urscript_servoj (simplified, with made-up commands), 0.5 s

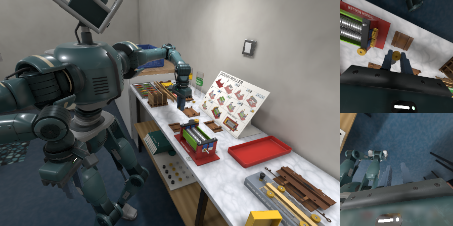R joints 101 96 -101 139 -90 90 28, 270 -346 175, 0 1 -100, 26 -96 -1, 25. L joints 97 78 -104 132 -94 84 112, 325 299 149, 0 0 -100, -84 54 0, 22. Torso joints 410. Base. Camera 623 -551 597, -34 81 -48, 91 41 4
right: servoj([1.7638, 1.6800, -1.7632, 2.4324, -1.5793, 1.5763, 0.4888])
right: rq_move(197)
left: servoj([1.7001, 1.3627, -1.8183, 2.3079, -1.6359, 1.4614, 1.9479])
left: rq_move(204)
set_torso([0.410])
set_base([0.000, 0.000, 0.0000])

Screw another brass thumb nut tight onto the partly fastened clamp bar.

right: servoj([1.7785, 1.6807, -1.7641, 2.4338, -1.5699, 1.5863, 0.4899])
left: servoj([1.7208, 0.9980, -1.8274, 2.1644, -1.5816, 1.4092, 2.7406])
left: rq_move(255)
set_torso([0.407])
set_base([0.000, 0.000, -0.0003])
